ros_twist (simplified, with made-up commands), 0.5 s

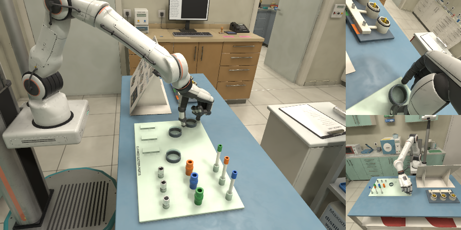R 663 -159 34, -1 0 -100, 86 50 -1, 37, tips 21 26 177, 22 108 178, 9 61 106, -14 57 93, -31 55 85. Base. Camera 440 -939 541, 15 84 -52, 99 -16 4

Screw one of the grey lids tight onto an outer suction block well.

twist: {linear: {x: 0.000, y: 0.000, z: -0.007}, angular: {x: 0.00, y: 0.00, z: 0.00}}
gripper: {position: 0.033}
thumb: {thumb_x: 0.000, thumb_y: 0.012, thumb_z: 0.000}
index: {index_x: 0.000, index_y: -0.012, index_z: 0.000}
middle: {middle_x: 0.000, middle_y: 0.000, middle_z: 0.000}
ring: {ring_x: 0.000, ring_y: 0.000, ring_z: 0.000}
little: {little_x: 0.000, little_y: 0.000, little_z: 0.000}
cmd_vel: {linear: {x: 0.000, y: 0.000}, angular: {z: 0.000}}
